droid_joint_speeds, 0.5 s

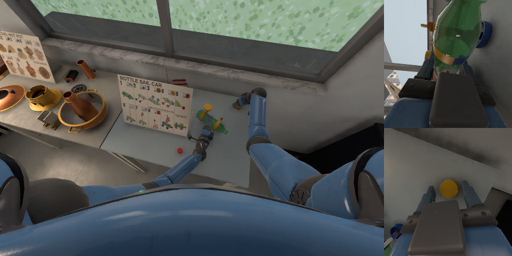R joints 15 31 60 14 -68 -33, 691 -331 31, 42 11 -90, 26 -97 0, 68. L joints -46 5 67 -116 -31 30, 544 -114 60, 95 -31 -5, -4 3 -100, 61. Torso joints 655. Base. Camera 96 -1 803, 48 -1 -88, -2 -100 0

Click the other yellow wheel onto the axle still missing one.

[0.00, 0.03, -0.14, 0.01, 0.10, -0.02, 0.28, 0.00, 0.00, 0.00, 0.00, 0.00, 0.00, 0.38, 0.000, 0.000, 0.000, 0.000]
